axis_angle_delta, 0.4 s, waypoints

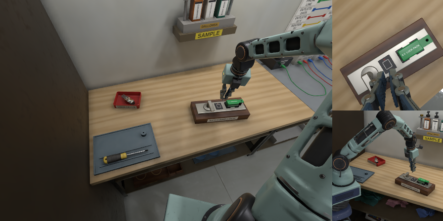R 599 -13 166, 21 2 -98, 3 -100 -1, 9. Base. Head 12 51. Camera -6 151 736, 61 13 -78, 21 -98 0

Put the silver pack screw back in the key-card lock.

position: 4.8 -8.7 -0.9; rotation: -0.05 -0.03 -1.00 10.2; gripper: 0.0
base: 0.0 0.0 0.0
head: -0.1 -0.1
